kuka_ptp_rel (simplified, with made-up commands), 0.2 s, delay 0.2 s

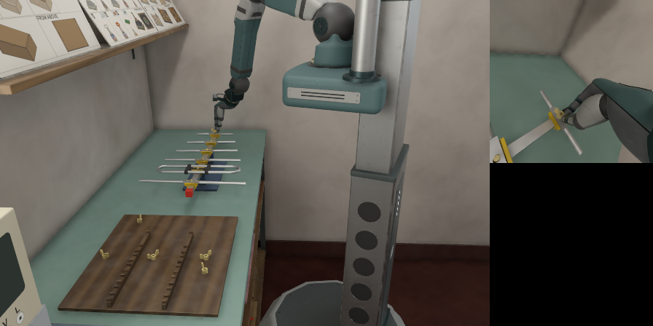R joints 26 66 99 -26 20, 594 -233 110, 17 15 -98, 75 -67 3, 0, tips 15 40 124, 16 53 126, 6 45 63. Torso joints 792. Base. Camera -258 1147 623, 43 -82 -39, -89 -46 -3

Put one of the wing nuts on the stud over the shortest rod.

PTP_REL {A1 0.13, A2 0.03, A3 -0.11, A4 0.08, A5 -0.10}
